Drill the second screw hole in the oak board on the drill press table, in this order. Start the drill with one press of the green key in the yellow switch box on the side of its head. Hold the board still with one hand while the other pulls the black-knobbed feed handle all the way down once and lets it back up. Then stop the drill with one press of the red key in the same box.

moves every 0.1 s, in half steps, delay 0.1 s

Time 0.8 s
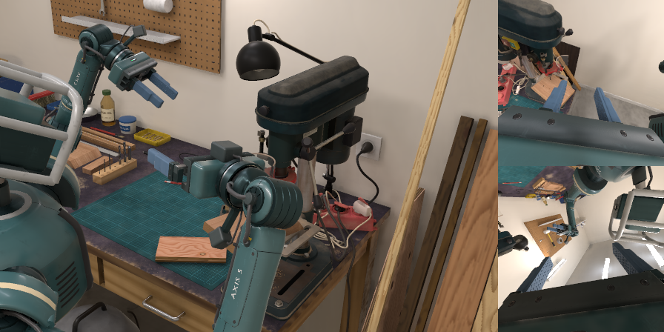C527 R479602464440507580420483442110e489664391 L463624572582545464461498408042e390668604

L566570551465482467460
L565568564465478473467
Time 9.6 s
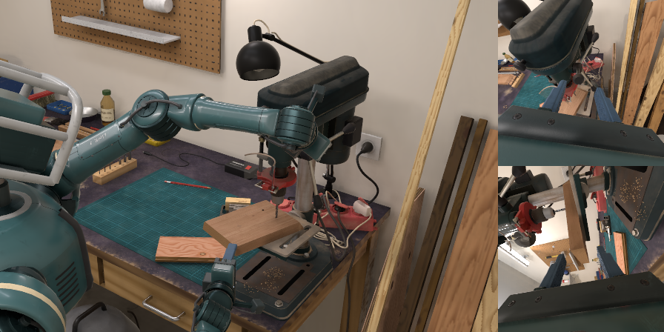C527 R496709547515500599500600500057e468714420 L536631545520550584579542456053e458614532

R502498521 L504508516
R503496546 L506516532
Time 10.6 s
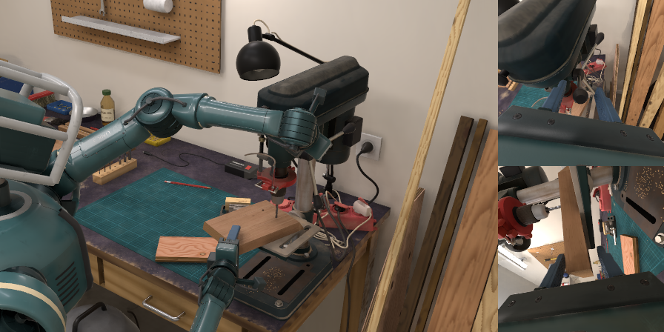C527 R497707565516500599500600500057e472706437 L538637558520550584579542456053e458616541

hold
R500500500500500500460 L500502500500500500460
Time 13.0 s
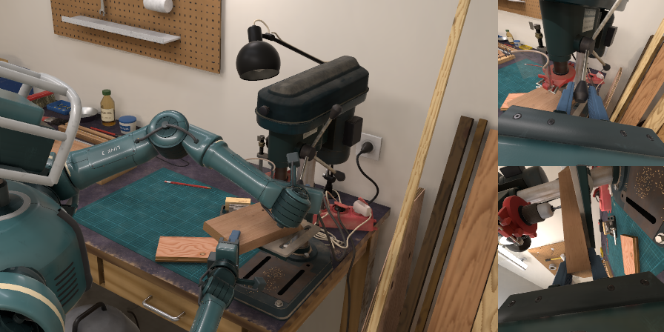C527 R497707565516500599500600500028e473705437 L535666555517526595598507481025e465630540

L519564525501498482500
L520562529501500482500
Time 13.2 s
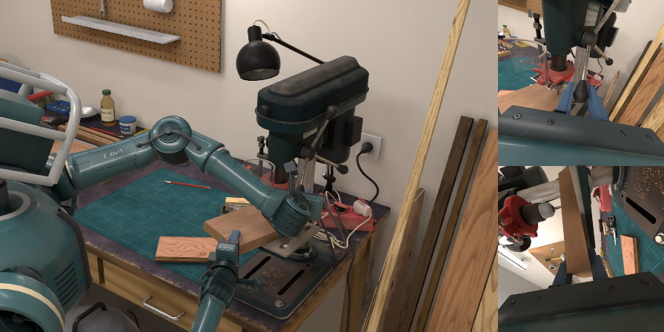C527 R497707565516500599500600500028e473705437 L536669556518523596598502481025e465632540

L524558533501500482500
L529558540501502480500
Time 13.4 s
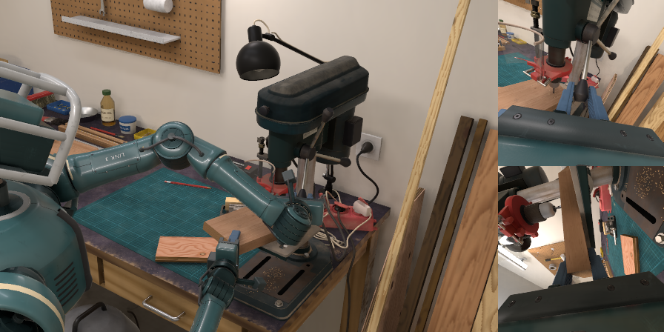C527 R497707565516500599500600500028e473705437 L538673558519520596598495481025e466635541

L534558547500504478500
L539554553502508478500
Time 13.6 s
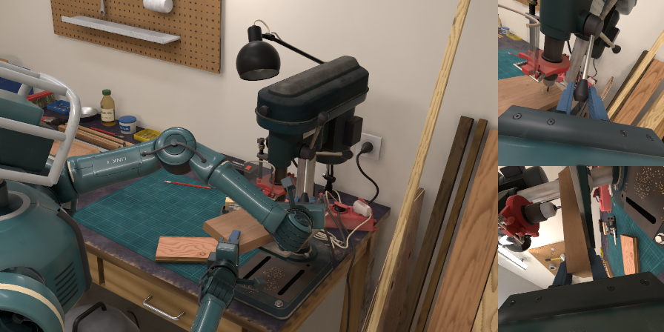C527 R497707565516500599500600500028e473705437 L541678562523516596597485480025e467640542

L543548558502510478500e504548526
L545542564502510478500
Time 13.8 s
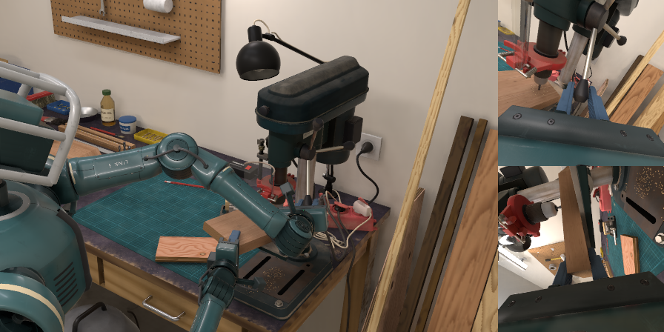C527 R497708565516500599500600500028e473705437 L544681566527512596594477476025e468644543

L548534567502512478500
L549526569503514480500
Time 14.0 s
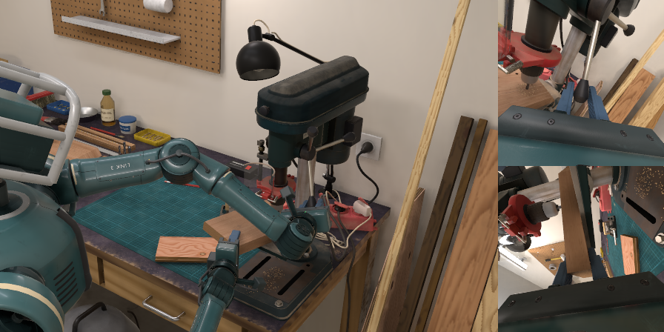C527 R497708565516500599500600500028e473704437 L547683569530509595592472473025e468646544

L549518569503516481500e493534531
L546510566502516484500e496532532
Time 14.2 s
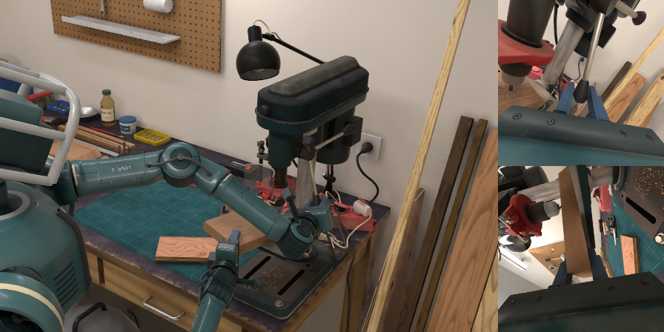C527 R497707565516500599500600500028e473705437 L552684575537504593587464467025e467650547

L542504563503516486500
L539498560504516488500
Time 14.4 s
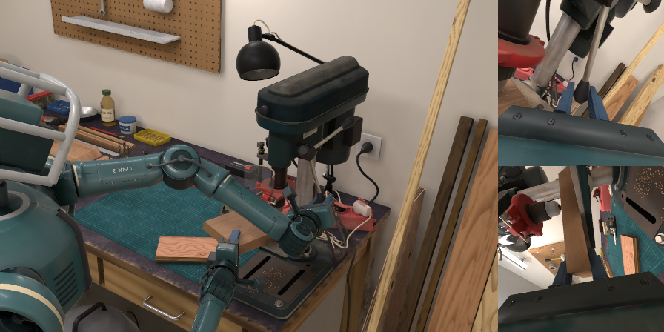C527 R497708565516500599500600500028e473704437 L555684579543501590583460461025e467652550

L538494556504514490500
L526496543502510495500
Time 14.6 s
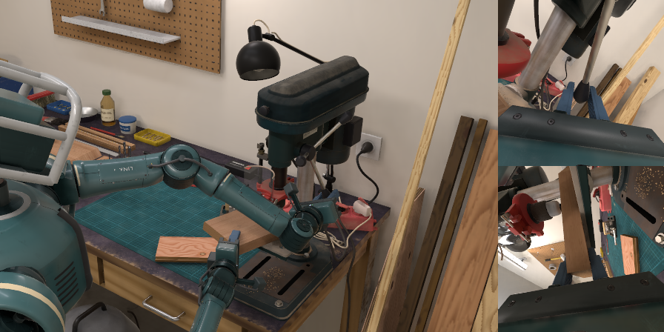C527 R497707565516500599500600500028e473705437 L559682583547498588579458456025e466652551

L515500531501508497500
L512500530
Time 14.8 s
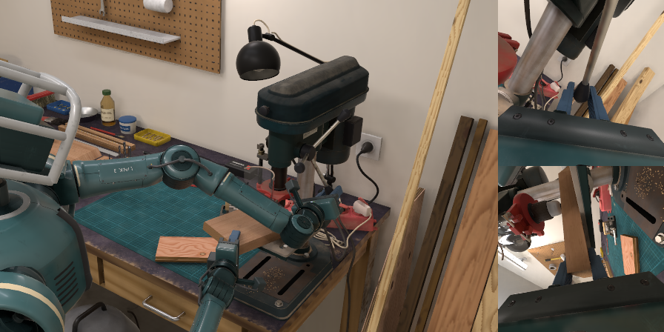C527 R497707565516500599500600500028e473704437 L560682585550496587578457454025e466653552

hold
hold
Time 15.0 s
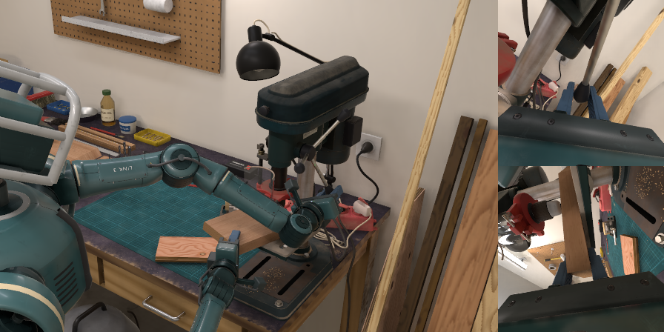C527 R497707565516500599500600500028e473704437 L560682585551496586577457452025e466653553

hold
hold
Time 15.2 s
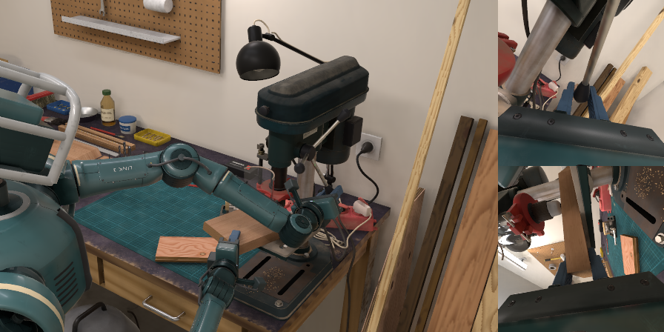C527 R497707565516500599500600500028e473704437 L560682585551496586577457452025e466653553

L487514499497488508500
L465524471491476516500
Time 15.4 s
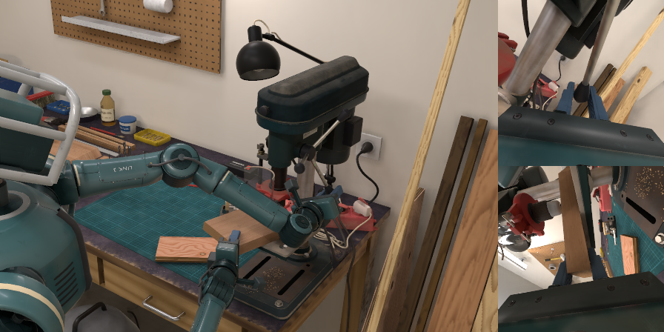C527 R497707565516500599500600500028e473704437 L560682585551496586577457453025e466653553

L449524449491472525500
L443514439490474530500
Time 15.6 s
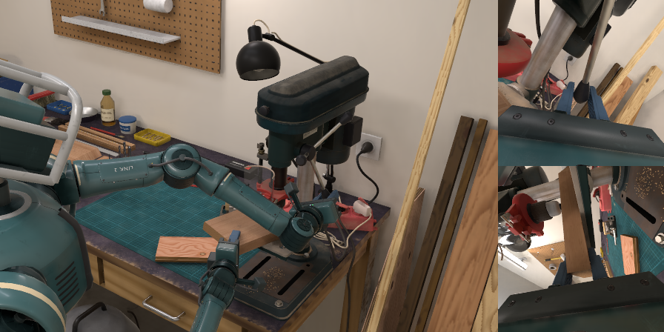C527 R497707565516500599500600500028e473705437 L556684580543502590583460462025e466652551

L442500437492478533500
L445488438495482535500
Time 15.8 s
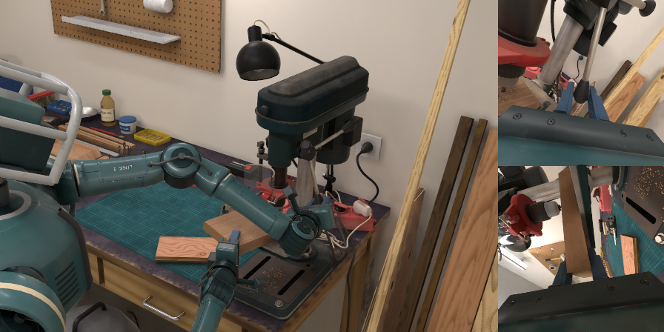C527 R497707565516500599500600500028e473705437 L549684572532511594591470472025e467649548

L447474439495486536500
L453462443493490537500
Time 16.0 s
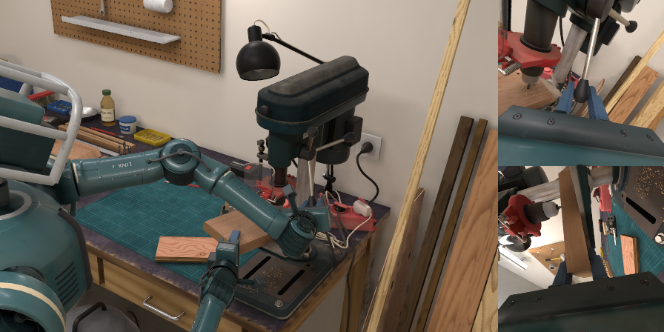C527 R497707565516500599500600500028e473705437 L545682567527515595595479477025e467647547

L460452449492494538500
L464442454492498538500
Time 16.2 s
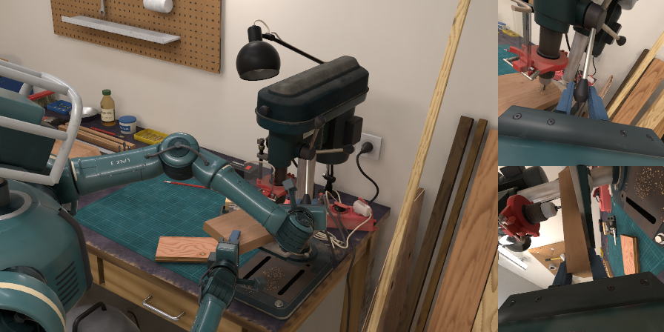C527 R497707565516500599500600500028e473705437 L540677561521521596598491481025e467643545

L472434462493504537500
L479428470493506535500
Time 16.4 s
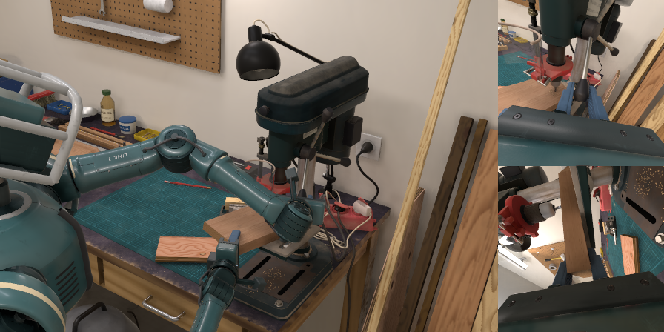C527 R497707565516500599500600500028e473705437 L536669556516527595598507481025e466636544

L487422479491510536500
L495420487490514534500
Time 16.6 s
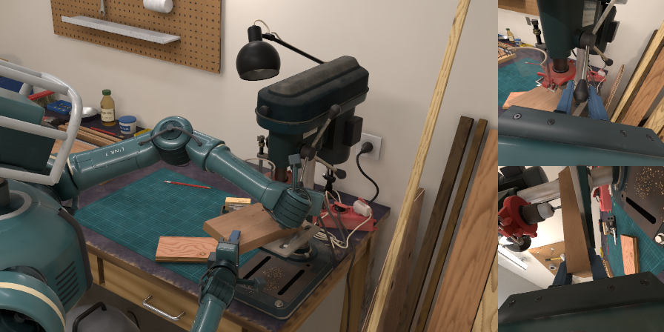C527 R497707565516500599500600500028e473705437 L534662554514533593596519479025e464630543

L503420497489516530500
L510420504488518529500
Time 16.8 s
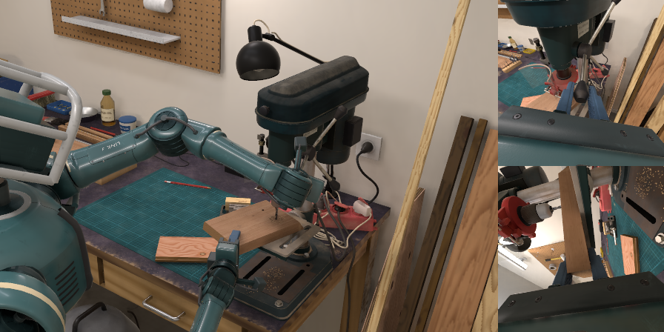C527 R497707565516500599500600500028e473705437 L533655553515537592593527475025e463628543

L516426513488520524500
L519438516490518517500
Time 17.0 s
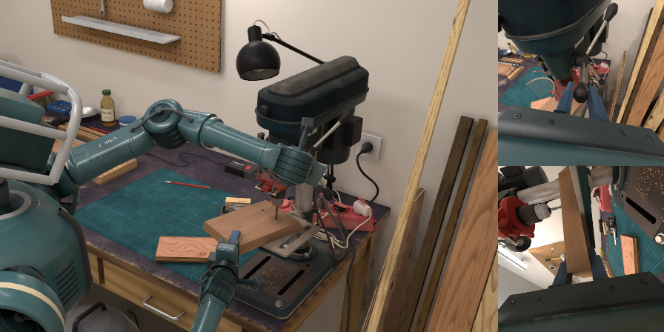C527 R497707565516500599500600500028e473705436 L534647554515543589588536468025e461624543

L519454516492516512500
L516466513495512509500
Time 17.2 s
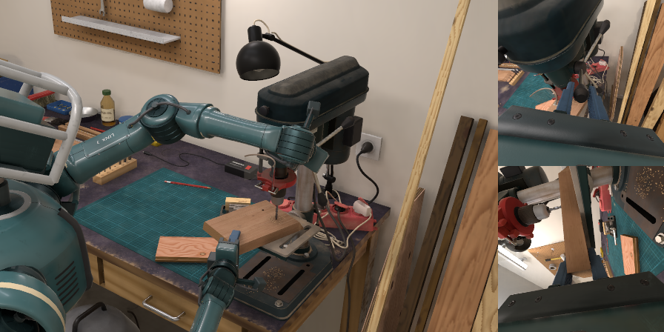C527 R497707565516500599500600500028e473705436 L536641556518547586583540461025e460621543

L511482506497506503500
hold
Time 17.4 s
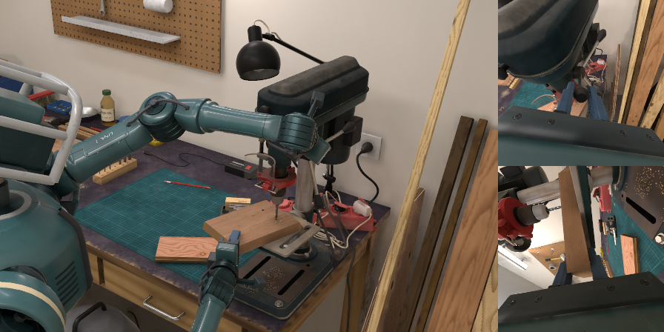C527 R497707565516500599500600500028e473705436 L537639558519549585580542457025e459620543

L503498497
hold
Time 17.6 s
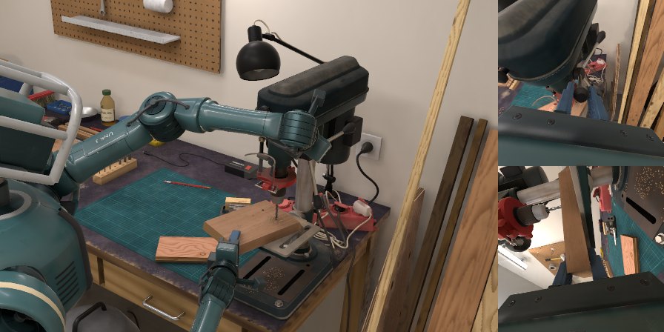C527 R497707565516500599500600500028e473705436 L537638558519549585580543457025e459620543

hold
hold
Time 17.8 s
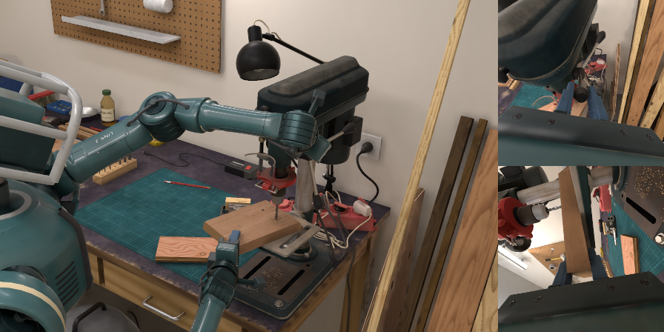C527 R497707565516500599500600500028e473705436 L537638558519549585580543457025e459620543

hold
hold
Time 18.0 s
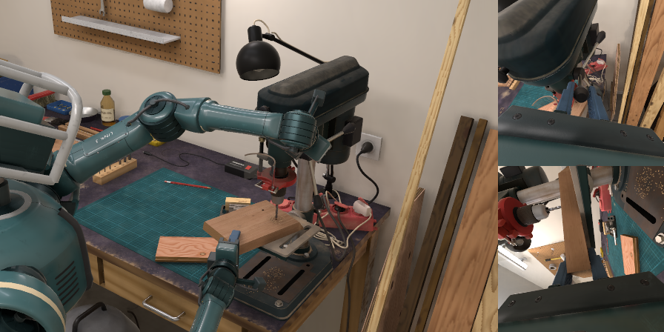C527 R497707565516500599500600500028e473705436 L537638558519549585580543457025e459620543

hold
hold
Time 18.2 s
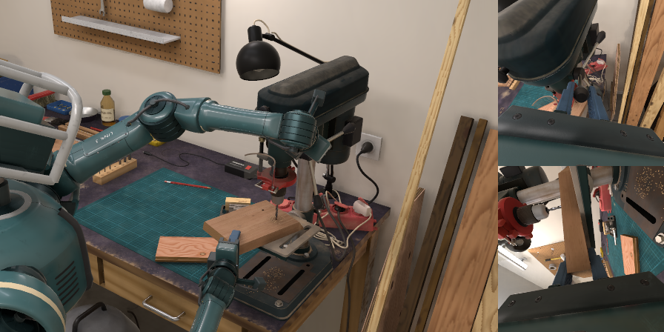C527 R497707565516500599500600500028e473705436 L537638558519549585580543457025e459620543

hold
hold
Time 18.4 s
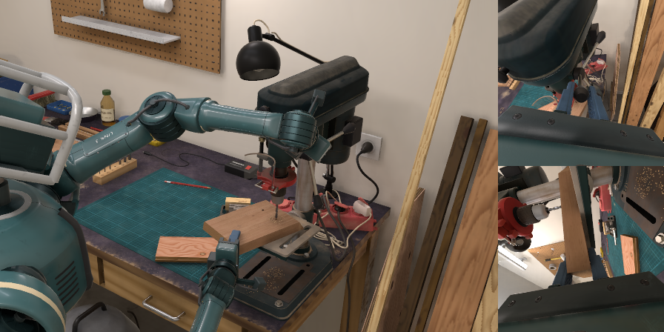C527 R497707565516500599500600500028e473705436 L537638558519549585580543457025e459620543

hold
hold
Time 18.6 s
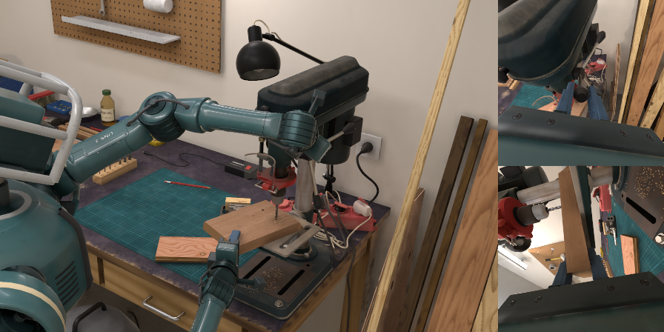C527 R497707565516500599500600500028e473705436 L537638558519549585580543457025e459620543

hold
hold
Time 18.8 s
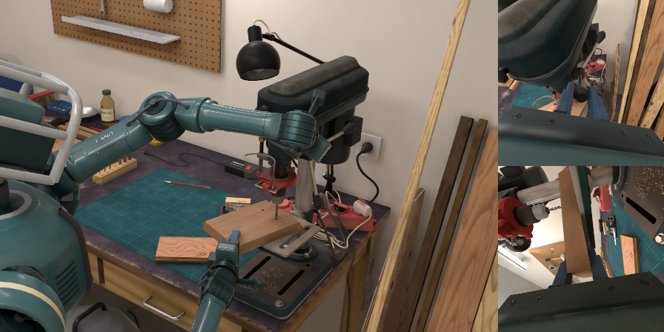C527 R497707565516500599500600500028e473705436 L537638558519549585580543457025e459620543

hold
hold
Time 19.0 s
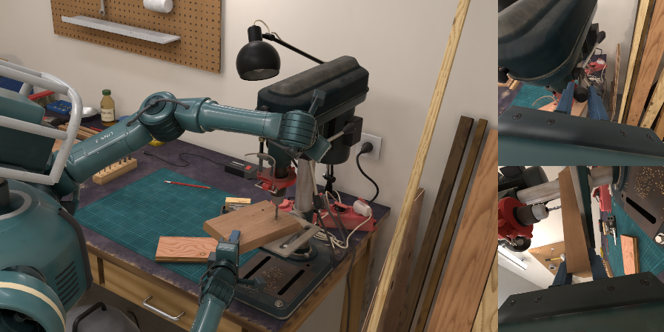C527 R497707565516500599500600500028e473705436 L537638558519549585580543457025e459620543

hold
hold
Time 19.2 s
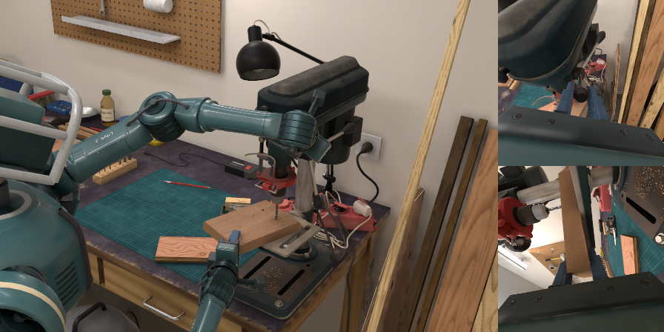C527 R497708565516500599500600500028e473705436 L537638558519549585580543457025e459620543

hold
hold
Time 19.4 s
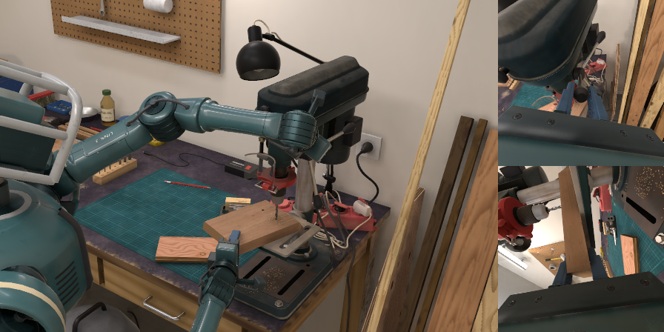C527 R497707565516500599500600500028e473705436 L537638558519549585580543457025e459620543

hold
hold
